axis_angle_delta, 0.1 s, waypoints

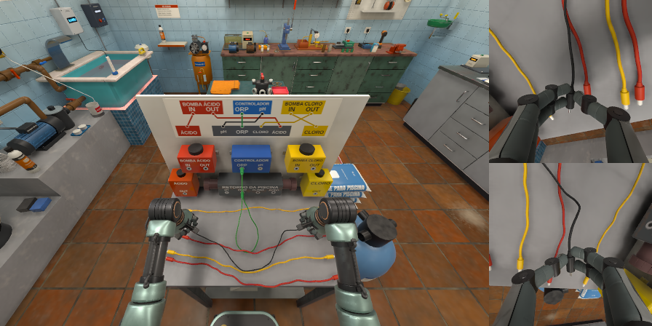R 429 -243 111, 25 2 -97, 89 38 24, 5, tips 0 -12 144, 12 9 145, -12 11 146. L 441 225 65, 20 -4 -98, -83 52 -19, 5, tips 0 12 144, 12 -8 146, -12 -12 146. Base. Head 0 46. Camera 133 0 762, 70 0 -72, 0 -100 0

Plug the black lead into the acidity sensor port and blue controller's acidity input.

right position: 0.8 1.3 1.0; rotation: 0.20 -0.33 0.92 5.7; gripper: 0.0; thumb: 0.0 3.1 -2.0; index: 0.0 -2.4 -1.3; middle: 0.0 -2.5 -1.3
left position: 0.7 -1.1 0.1; rotation: -0.31 -0.39 -0.87 4.5; gripper: 0.0; thumb: 0.0 -3.0 -1.9; index: 0.0 2.5 -1.4; middle: 0.0 2.5 -1.3
base: 0.0 0.0 0.0
head: 0.6 -0.2
